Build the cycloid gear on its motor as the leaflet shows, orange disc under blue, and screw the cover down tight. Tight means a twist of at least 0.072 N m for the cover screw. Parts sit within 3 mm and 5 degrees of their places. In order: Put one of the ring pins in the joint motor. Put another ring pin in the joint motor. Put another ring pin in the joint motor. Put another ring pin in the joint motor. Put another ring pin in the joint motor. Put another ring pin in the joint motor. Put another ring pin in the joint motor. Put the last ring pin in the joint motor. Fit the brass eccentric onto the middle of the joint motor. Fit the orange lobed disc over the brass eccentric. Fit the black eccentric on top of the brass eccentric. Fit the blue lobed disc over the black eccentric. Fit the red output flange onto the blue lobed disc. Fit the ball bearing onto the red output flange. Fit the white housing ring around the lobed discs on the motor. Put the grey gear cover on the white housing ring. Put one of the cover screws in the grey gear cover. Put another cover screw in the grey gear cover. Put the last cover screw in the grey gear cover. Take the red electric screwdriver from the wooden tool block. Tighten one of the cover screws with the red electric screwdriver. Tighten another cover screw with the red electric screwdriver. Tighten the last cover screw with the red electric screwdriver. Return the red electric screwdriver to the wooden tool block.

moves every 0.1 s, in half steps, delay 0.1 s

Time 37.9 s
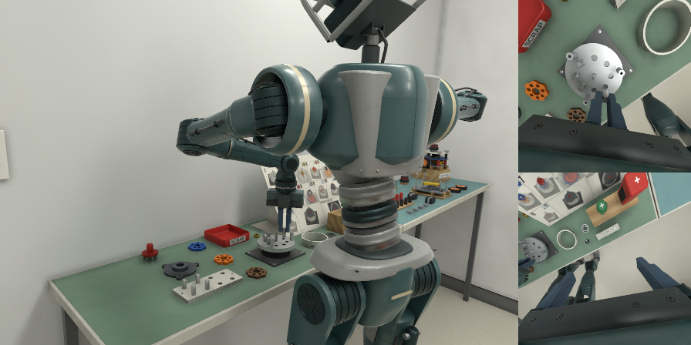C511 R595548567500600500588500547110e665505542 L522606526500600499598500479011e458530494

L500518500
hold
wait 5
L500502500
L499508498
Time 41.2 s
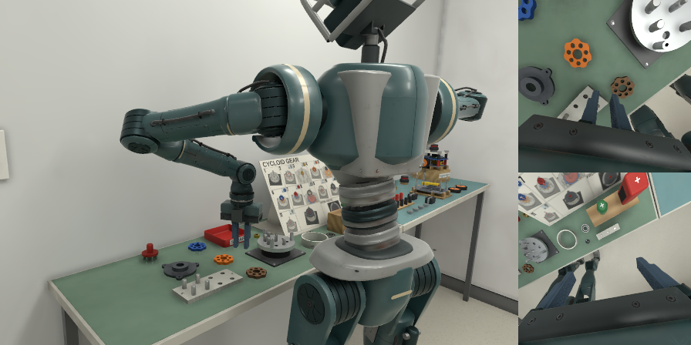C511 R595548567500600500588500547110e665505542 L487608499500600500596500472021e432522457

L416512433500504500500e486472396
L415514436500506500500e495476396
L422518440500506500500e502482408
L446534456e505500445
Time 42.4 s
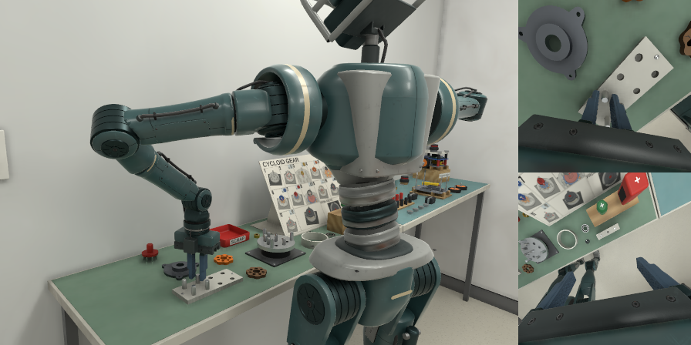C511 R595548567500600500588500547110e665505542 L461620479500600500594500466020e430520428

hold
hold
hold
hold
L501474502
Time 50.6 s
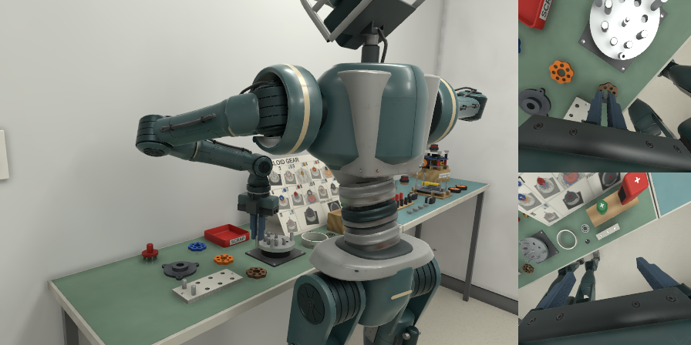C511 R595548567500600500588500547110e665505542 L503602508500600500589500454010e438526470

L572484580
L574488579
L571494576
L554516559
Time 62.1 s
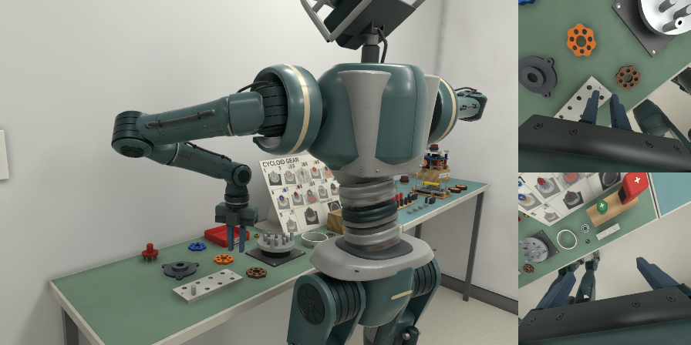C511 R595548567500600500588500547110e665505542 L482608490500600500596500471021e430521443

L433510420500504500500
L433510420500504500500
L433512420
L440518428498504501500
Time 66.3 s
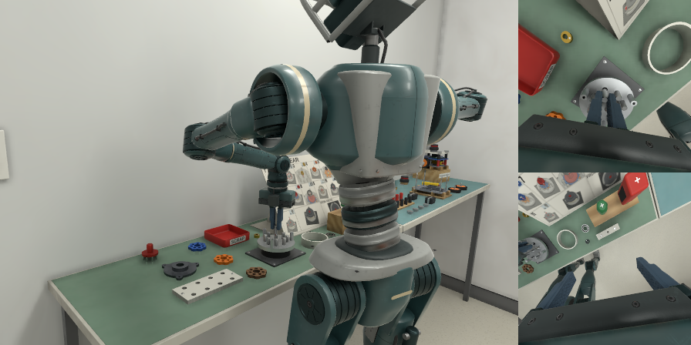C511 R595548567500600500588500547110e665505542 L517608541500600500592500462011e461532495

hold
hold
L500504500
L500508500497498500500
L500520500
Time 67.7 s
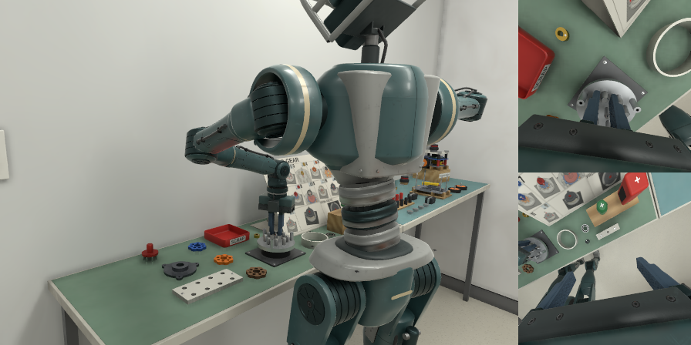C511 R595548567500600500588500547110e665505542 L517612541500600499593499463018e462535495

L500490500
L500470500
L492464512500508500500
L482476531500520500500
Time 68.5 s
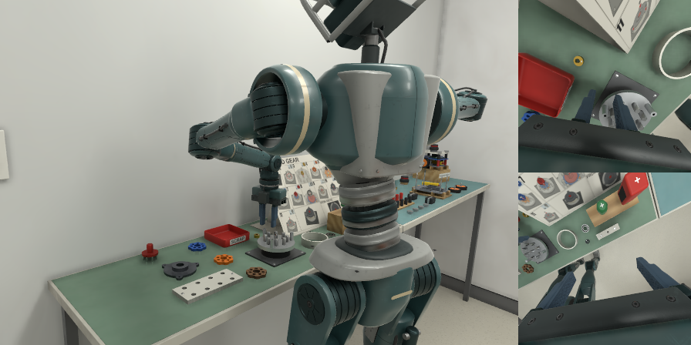C511 R595548567500600500588500547110e665505542 L510609554500600499582500443037e464532498

L456532575503530500500
L464532560502528499500
L474530541501522502500
L489526520501516502500
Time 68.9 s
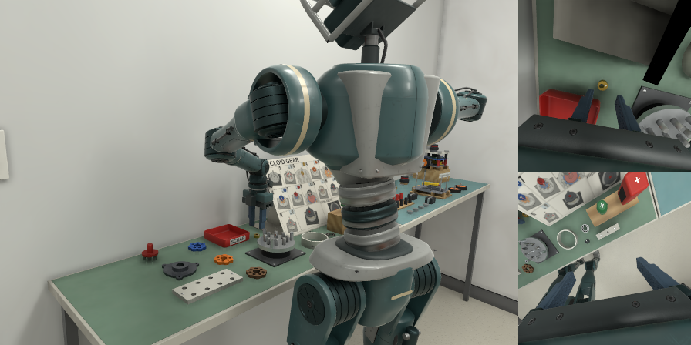C511 R595548567500600500588500547110e665505542 L501616568500600499568499427040e474535503

L497518508
hold
hold
hold
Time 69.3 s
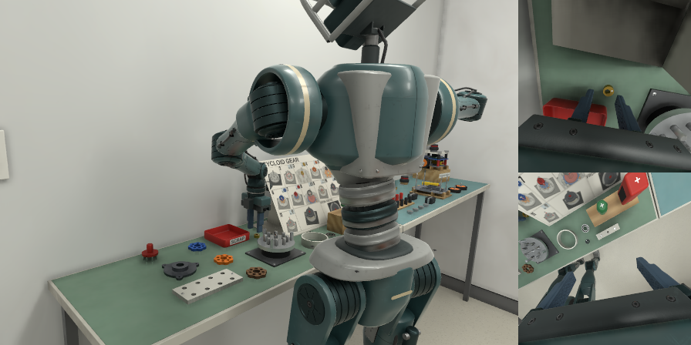C511 R595548567500600500588500547110e665505542 L501619570500600500565500424040e478537504

hold
hold
L507516499509502489500
L513528497516502481500
L509530495512500487500
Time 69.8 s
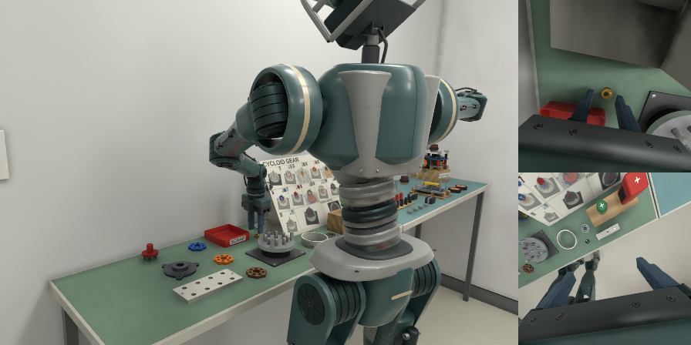C511 R595548567500600500588500547110e665505542 L502622570507600506564500423040e475540501

L503524497
L502514499
hold
hold
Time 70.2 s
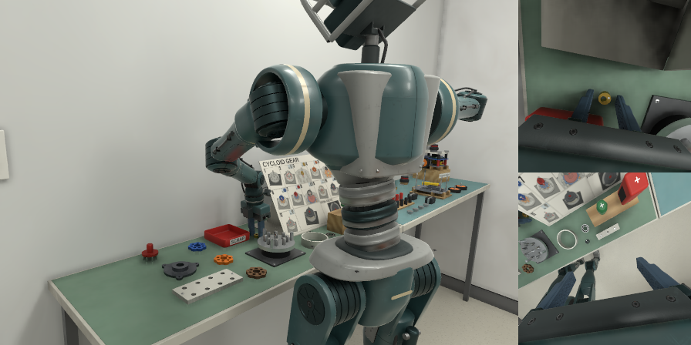C511 R595548567500600500588500547110e665505542 L502625569509599508564500423040e474542500

L500500500500500500460
hold
hold
hold
hold
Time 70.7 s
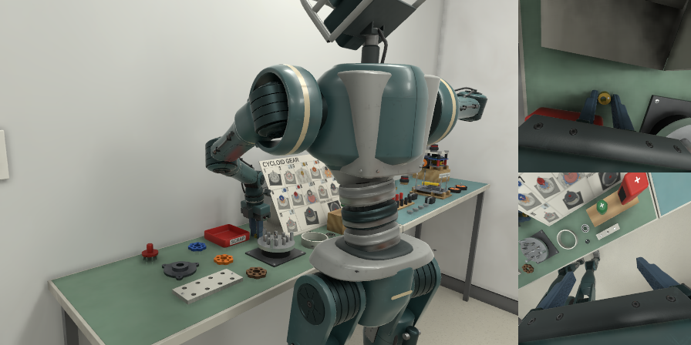C511 R595548567500600500588500547110e665505542 L502625569509599508564500423021e474542500

hold
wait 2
L500478500500494500500
L502456499499484498500e475472498
L504442486500470500500e458462494
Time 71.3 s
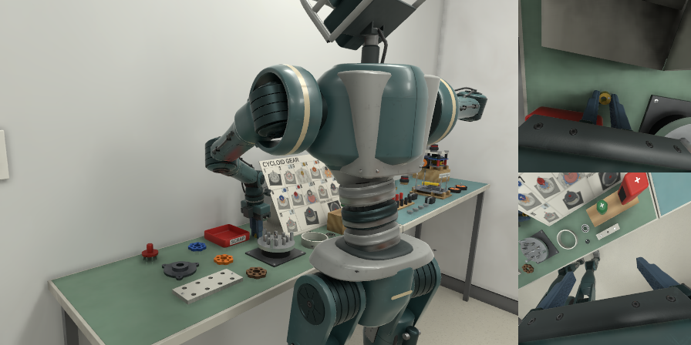C511 R595548567500600500588500547110e665505542 L503624569508599508566500424019e473541500

L512440468500458500500e450462488
L522450449499446498500
L529462435499440498500
L533468422499438498500
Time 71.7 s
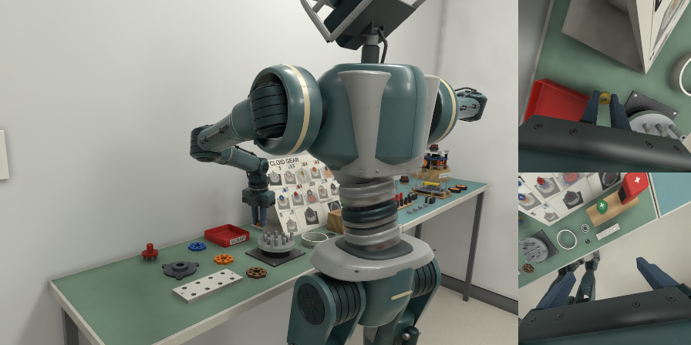C511 R595548567500600500588500547110e665505542 L505612563506599510585500447019e464533497

L536470413499438498500
L538470409499438498500
L536472410499438498500e481502482
L531486426500442500500e491504489
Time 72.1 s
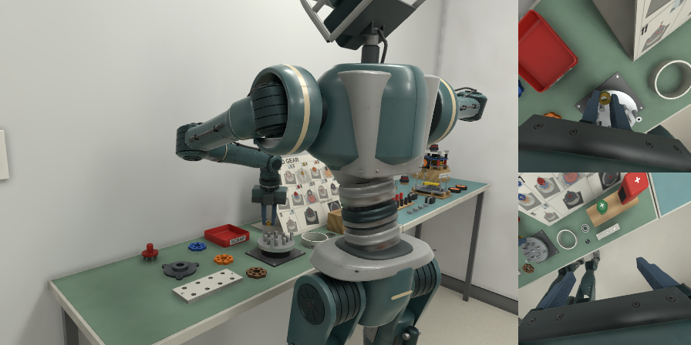C511 R595548567500600500588500547110e665505542 L512605545501599512600500490019e456532491

L522502446498450501500e500514494
L512516471497468500500
L505522490499484498500
L500518497
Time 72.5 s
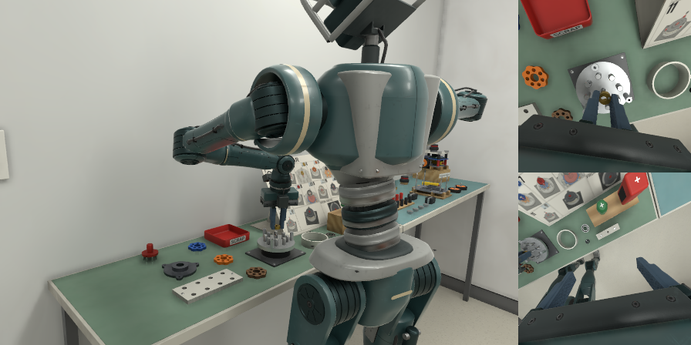C511 R595548567500600500588500547110e665505542 L517604533497599511597500525019e455535490

hold
hold
hold
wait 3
L500502503
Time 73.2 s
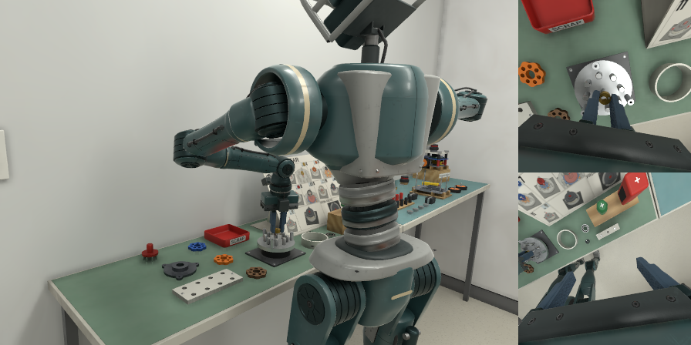C511 R595548567500600500588500547110e665505542 L517607533497599511596500527019e455536489

L500504503498498501500
L500510500
L500518500
L500522500
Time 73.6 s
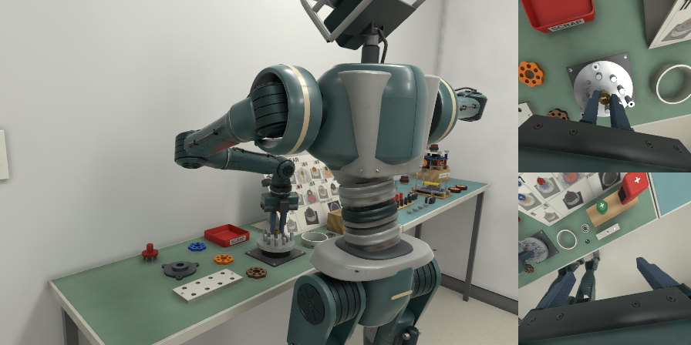C511 R595548567500600500588500547110e665505542 L517609533496599510596501528019e456537489

L499524498
L499524498
L500524497
L500514497
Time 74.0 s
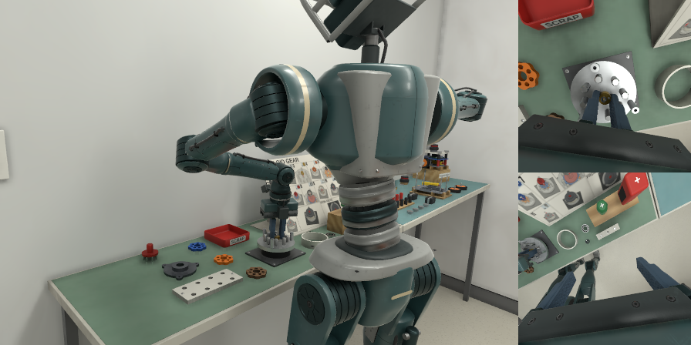C511 R595548567500600500588500547110e665505542 L517613533496599510596501528019e457539489

hold
hold
L500500497499500498514
L500500497499500498507
L500500500
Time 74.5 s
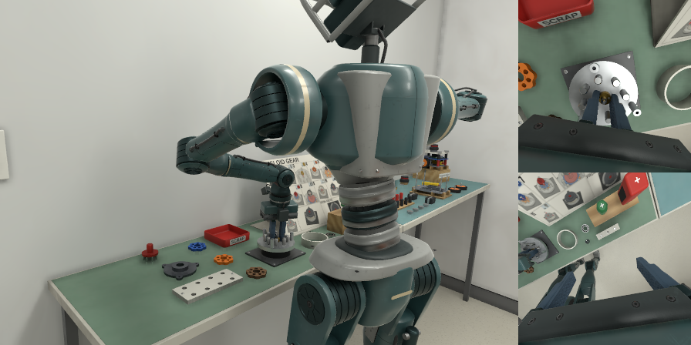C511 R595548567500600500588500547110e665505542 L517615533497599510596500528027e457540488

hold
hold
hold
hold
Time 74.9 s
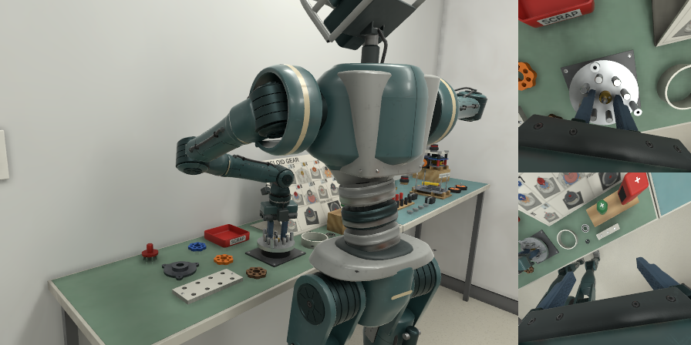C511 R595548567500600500588500547110e665505542 L517615533497599510596500528033e457540488

hold
L500496500
L500478500
L497458500
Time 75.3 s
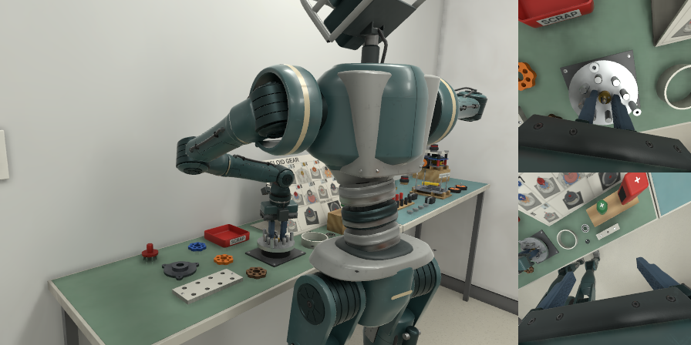C511 R595548567500600500588500547110e665505542 L517614533497599510596500528026e457540488

L486452496500502500500
L467458489497504500500
L435482480494504500500e453470464
L410506469493506498540e443476443
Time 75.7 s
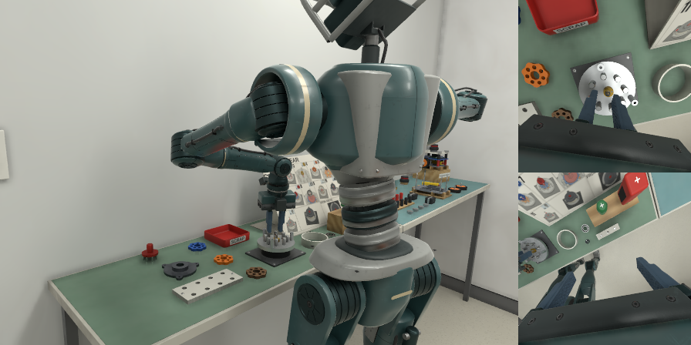C511 R595548567500600500588500547110e665505542 L514605532497599510596500527026e453535487

L399516466493506498540e443482431
L398518464493506498540e447484427
L398520464494508500540e455482430
L402528466494508500500
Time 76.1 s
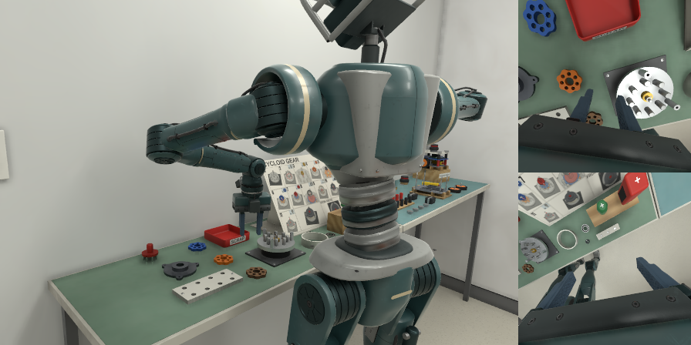C511 R595548567500600500588500547110e665505542 L493607525499600505597500523046e441531473

L421540473494506500500
L446550481494504500500
L472544490497504500500
L489530496497502500500
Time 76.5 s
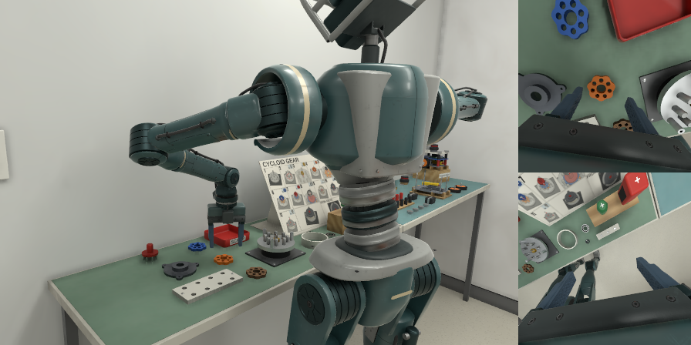C511 R595548567500600500588500547110e665505542 L476615519500600501598500518077e436531462

hold
L500504500
hold
hold
hold
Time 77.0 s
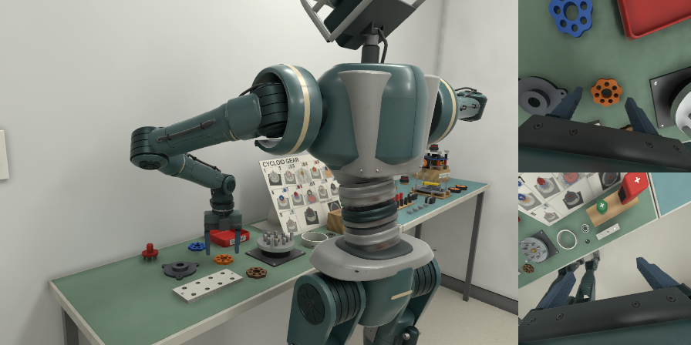C511 R595548567500600500588500547110e665505542 L475620519500600500599500517077e437532462

L503512500
L504524499500502500500
L503524497
L502518499
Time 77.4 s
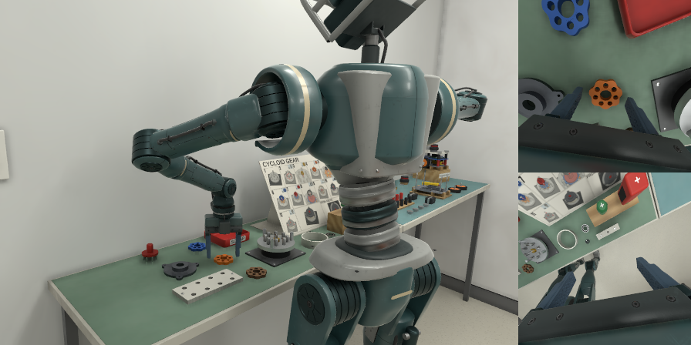C511 R595548567500600500588500547110e665505542 L475623518500600500599500516077e437534463

hold
hold
L500500500
L500500500500500500460
L500500500500500500460
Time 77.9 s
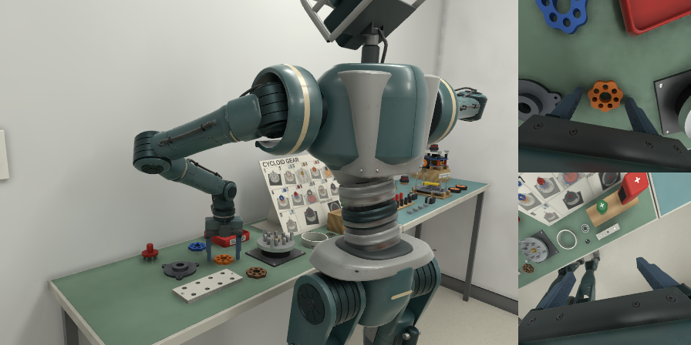C511 R595548567500600500588500547110e665505542 L475624518500600500599500516077e438535463

L500500500500500500460
L500500500500500500460
L500500500500500500490
L500500500500500500490
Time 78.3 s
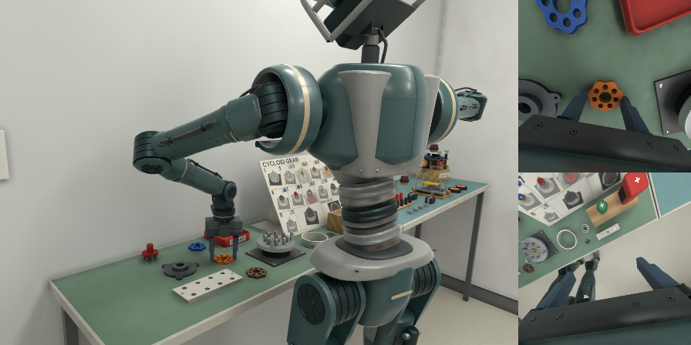C511 R595548567500600500588500547110e665505542 L475624518500600500599500516058e438535463

L500500500500500500490
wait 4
L501478502500496500500
L507458505500492500500
L532450512501484502500e500482516
L561452521500476500500e511490538
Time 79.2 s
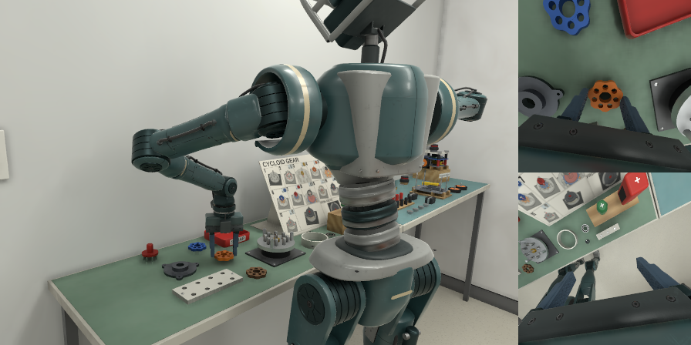C511 R595548567500600500588500547110e665505542 L476620519500600500598500519058e437533463

L580454528500472500500e523500551
L587456530500470500500e531506558
L588458532500470500500e537506561
L587458530500470500500e541504562
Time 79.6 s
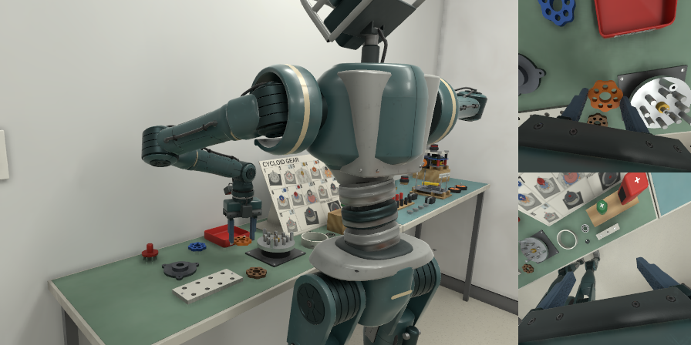C511 R595548567500600500588500547110e665505542 L492610524499600500592501538058e441532473

L587458530500470500500
L584464530500470500500
L569490525500470500500
L550514515502474499500
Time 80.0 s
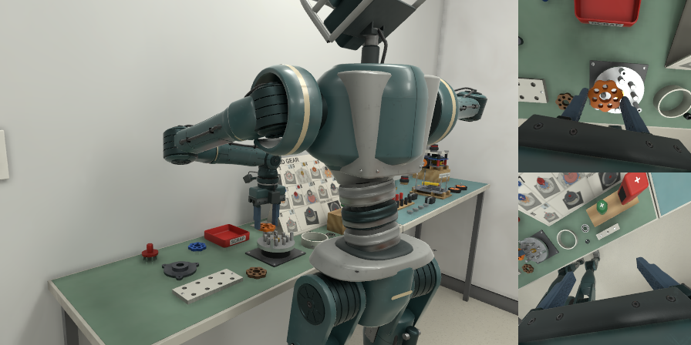C511 R595548567500600500588500547110e665505542 L510601530499600500581501558058e451534486

L525526507502484499500
L507526502500494500500
L500516500500498500500
hold
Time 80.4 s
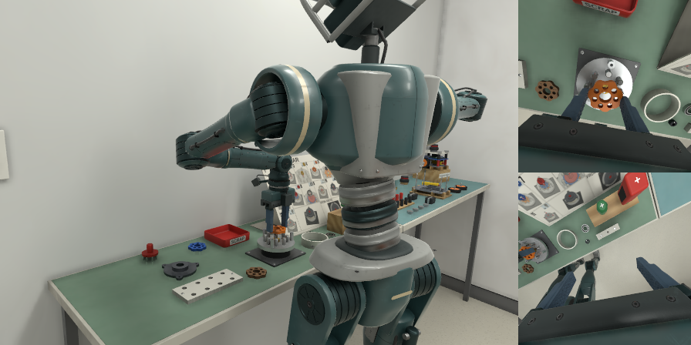C511 R595548567500600500588500547110e665505542 L517605532499600500573501568058e457538490

hold
hold
hold
L500504500
L500510500
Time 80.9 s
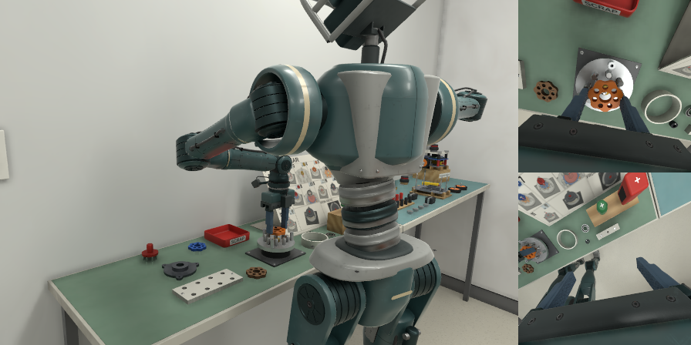C511 R595548567500600500588500547110e665505542 L517606533499600500573501568058e457538489

L500516500
L500516500
L500510500
L500504500
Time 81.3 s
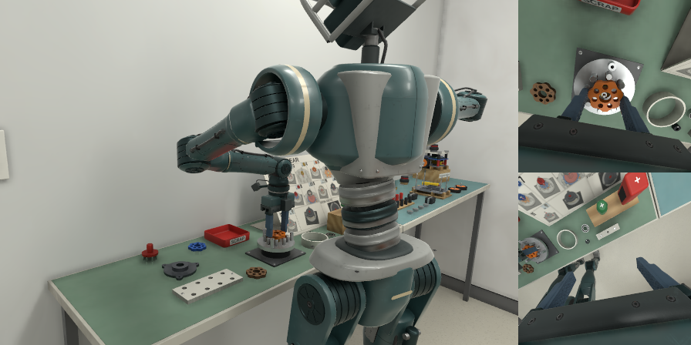C511 R595548567500600500588500547110e665505542 L517609533499600500573501568058e457540489

hold
hold
L500500500500500500514
L500500500500500500506
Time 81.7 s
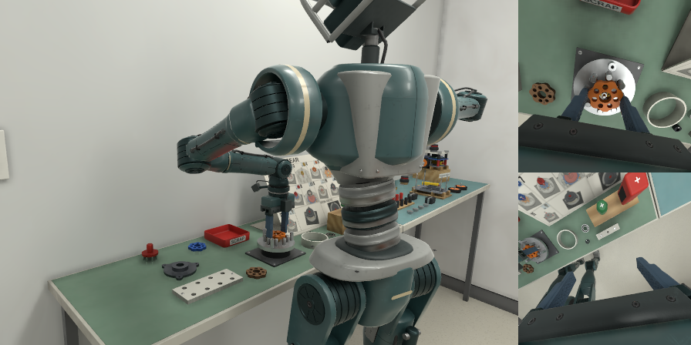C511 R595548567500600500588500547110e665505542 L517609533499600500573501568058e458540489

hold
hold
hold
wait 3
R493522498500500500460 L497474500500502500500e493480504
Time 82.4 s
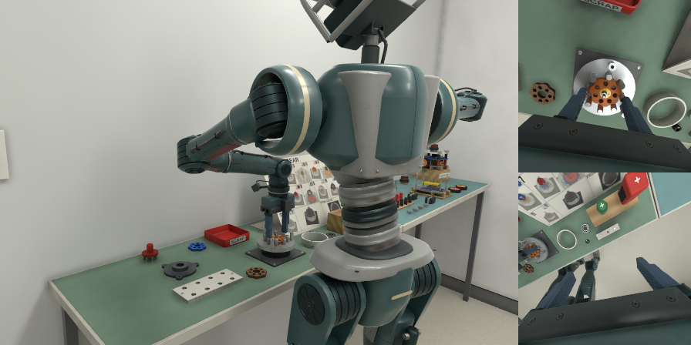C511 R595548567500600500588500547110e665505542 L517609533499600500573501568064e458540489

R486548493500502500460 L490448495500506500500
R479572491500502500460 L466434479500514500500
R474588491500502500460 L443434462499518498500
R471598488500502500460 L427436452499520498500
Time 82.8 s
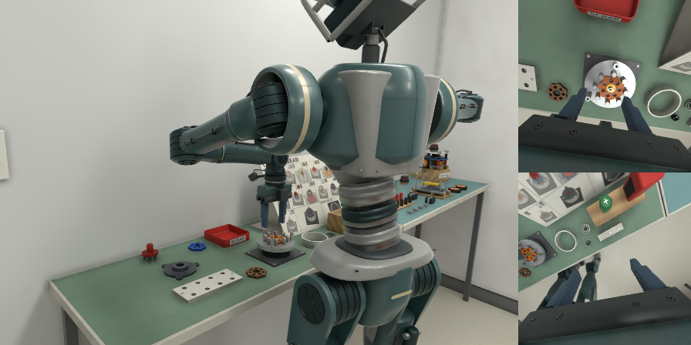C511 R592560566500600500589500546084e664506544 L512598529499600500578501563064e453534488

R471600488501502502460 L423438450500520500500
R471602488 L421436449498520501500
R471602488500502500500 L421436449497518500500e446446422
R471602491e461528531 L420438450497518500500
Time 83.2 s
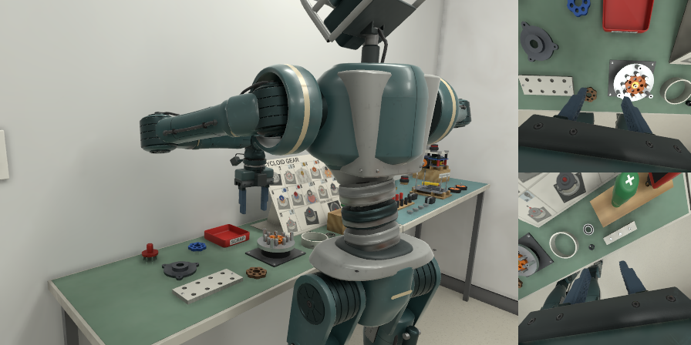C511 R585582563500600500589500545048e658512549 L495585519499600500586500551064e439525473

R471600491501502502500e458530528 L420438450500520500500
R472600490501504502500e454534526 L421438449500520500500
R473598487e456542522 L421438449500520500500
R474586491 L420438450498520501500
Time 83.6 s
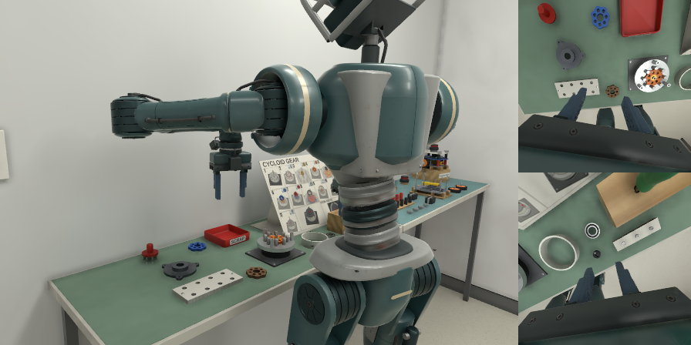C511 R579605561501600500590499543040e649519555 L478571508500600501593500538064e430514453

R479572491 L419438449498518501500
R486548496501502502500 L421438449497518500500
R492530497 L424438452499518498500
R496514498 L431446457500516500500
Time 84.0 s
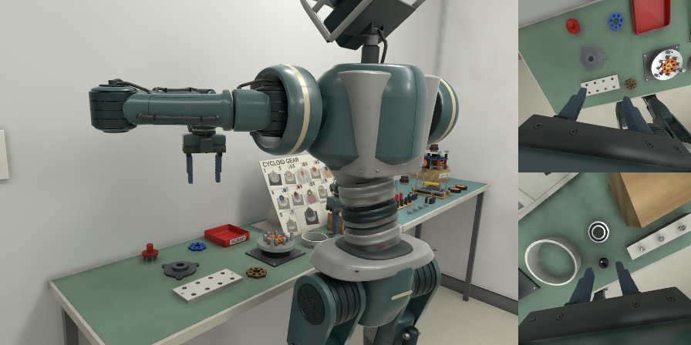C511 R575618560500600500591500542040e641527558 L461558497500600500597500524064e428509431

L442456463498514501500
L459468474498510501500
L474480485500506500500
L489492494
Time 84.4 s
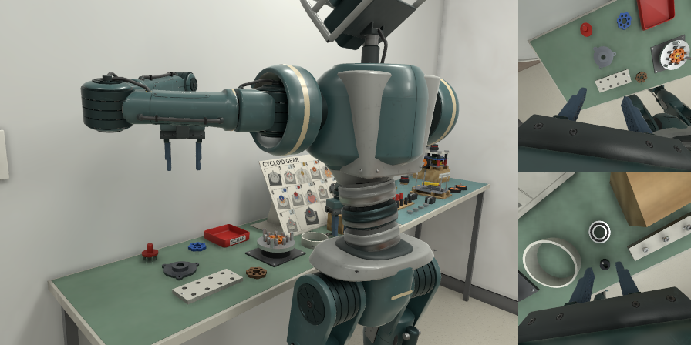C511 R575620559500600501591500542040e640528558 L450549490500600500599500515064e430507418

hold
hold
hold
hold
hold
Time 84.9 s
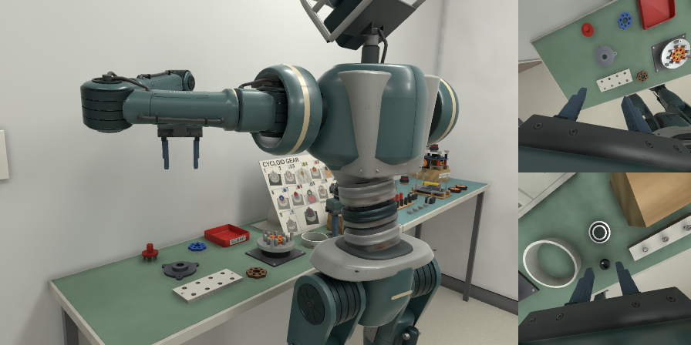C511 R575619559500600501591500542040e640528558 L450548489500600500599500514064e431507417

L500502500
hold
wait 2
R500504500500514500500
R502508499500528500500
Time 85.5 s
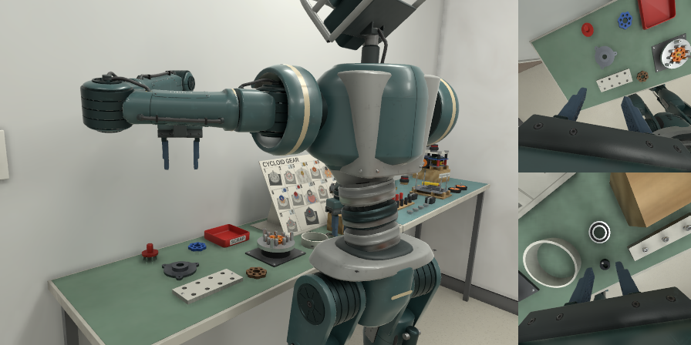C511 R575619560500600501591500542040e640528558 L450548489500600500599500514064e431507417

R502512499499542498500
R502514499499554498500
R502516499500554500500
R502516499501546502500
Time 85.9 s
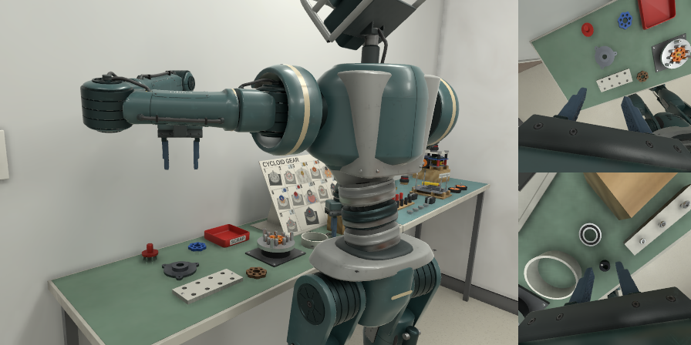C511 R575622559501600500599499514040e640530558 L450548489500600500599500514064e431507417

R500520500500528500500
R500522500500510500460
R499514498
hold
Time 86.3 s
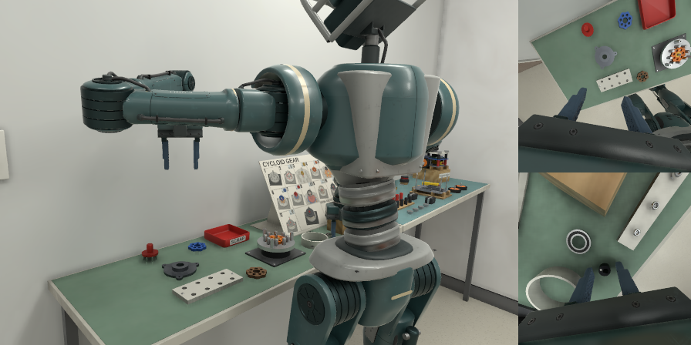C511 R575626559500600500600500491036e640533557 L450548489500600500599500514064e431507417

hold
hold
hold
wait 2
R500474500500494500500
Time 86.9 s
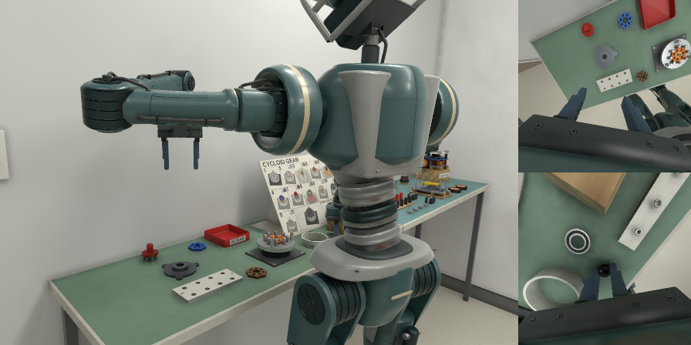C511 R575627559500600500600500491020e640533557 L450548489500600500599500514064e431507417

R492452497500484500500
R463448485500466500500
R433456471500450500500e447490527
R413462461500444500500
